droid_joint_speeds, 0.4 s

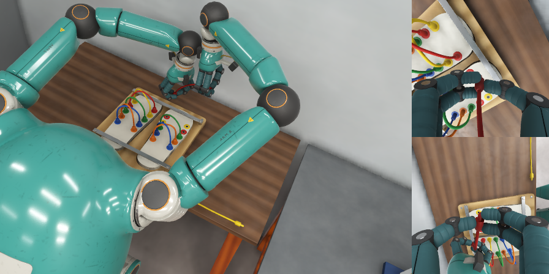R joints 152 64 -95 94 -60 103 66, 489 -164 1017, -5 -15 -99, -99 10 4, 5, tips 0 -14 129, 12 9 131, -12 9 131. L joints 140 32 -91 76 -72 91 33, 531 -33 891, 3 13 -99, 78 -62 -6, 1, tips 0 12 128, 12 -7 130, -12 -6 130. Torso joints 330. Base. Camera -280 -398 1752, 62 17 -76, 43 -89 15

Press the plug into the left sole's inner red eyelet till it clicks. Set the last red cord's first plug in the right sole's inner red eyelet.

[-0.12, 0.13, 0.00, 0.42, -0.04, -0.41, 0.35, 1.00, 0.000, 0.000, 0.000, 0.000, 0.000, 0.000, 0.000, 0.000, 0.000, -0.19, 0.08, 0.17, 0.04, 0.05, 0.01, -0.99, 1.00, 0.000, 0.004, 0.004, 0.000, -0.001, 0.003, 0.000, -0.001, 0.003, -0.001, 0.000, 0.000, 0.000]
